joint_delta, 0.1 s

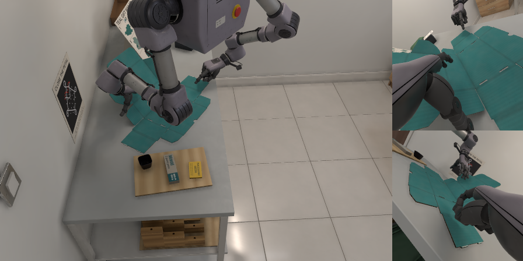R joints -39 31 103 105 -51 -106, 176 -221 31, 20 42 -88, 37 80 47, 0, tips 33 78 94, 26 111 121, 5 40 64, -11 38 58, -27 36 54. L joints -19 0 121 37 -95 -76, 273 169 94, 0 0 -100, -14 99 0, 96, tips 15 38 107, 29 -132 104, 5 -133 106, -19 -133 102, -45 -123 84. Torso joints 703. Base. Camera -674 860 1110, 45 -53 -72, -77 -64 -2

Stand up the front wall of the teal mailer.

R424461496568538389500t500500500i500500500m500500501r500500500l500500500 L502498498498502498500t500500500i500500500m500500500r500500500l500498497 B500500500
